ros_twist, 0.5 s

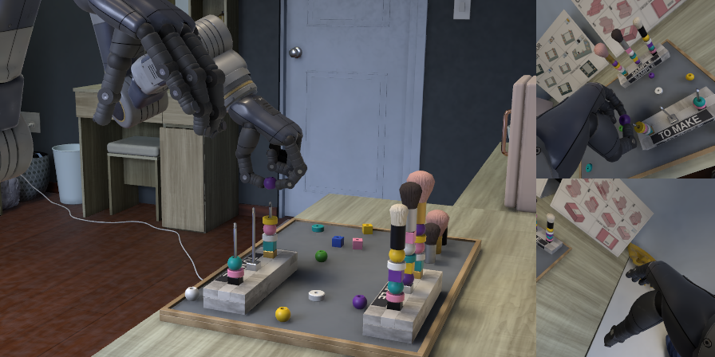R 460 -245 1098, 0 0 -100, 100 0 0, 96, tips 15 -12 123, 21 106 124, 4 106 125, -13 107 122, -28 104 102. L 420 137 939, 1 0 -100, -100 -3 -1, 6, tips 18 -31 106, 18 -61 108, 7 -44 66, -10 -42 59, -22 -41 54. Base. Camera 822 -856 1198, -37 90 -22, 92 38 1

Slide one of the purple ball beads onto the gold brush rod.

right_twist: {linear: {x: 0.000, y: 0.000, z: 0.000}, angular: {x: 0.00, y: 0.00, z: 0.00}}
right_gripper: {position: 0.096}
right_thumb: {thumb_x: 0.000, thumb_y: 0.000, thumb_z: 0.000}
right_index: {index_x: 0.000, index_y: 0.000, index_z: 0.000}
right_middle: {middle_x: 0.000, middle_y: 0.000, middle_z: 0.000}
right_ring: {ring_x: 0.000, ring_y: 0.000, ring_z: 0.000}
right_little: {little_x: 0.000, little_y: 0.000, little_z: 0.000}
left_twist: {linear: {x: -0.001, y: 0.000, z: -0.052}, angular: {x: 0.00, y: 0.00, z: 0.00}}
left_gripper: {position: 0.003}
left_thumb: {thumb_x: 0.000, thumb_y: 0.000, thumb_z: 0.000}
left_index: {index_x: 0.000, index_y: 0.000, index_z: 0.000}
left_middle: {middle_x: 0.000, middle_y: 0.000, middle_z: 0.000}
left_ring: {ring_x: 0.000, ring_y: 0.000, ring_z: 0.000}
left_little: {little_x: 0.000, little_y: 0.000, little_z: 0.000}
cmd_vel: {linear: {x: 0.000, y: 0.000}, angular: {z: 0.000}}
